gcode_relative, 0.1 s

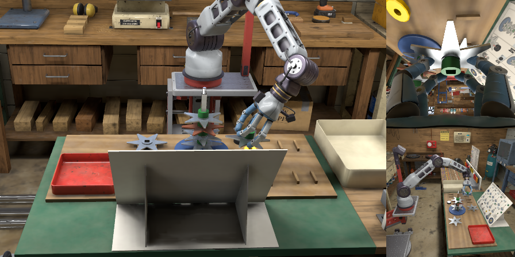R 934 65 149, 0 -58 -81, 100 0 0, 60, tips 19 -37 147, 18 38 146, -18 15 142, -18 -15 142. Base. Camera 2215 -193 844, -88 7 -47, 7 100 3

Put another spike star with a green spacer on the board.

G91 G1 X8.9 Y8.8 Z-18.9 A0.0 B0.0 C0.0 S45.1
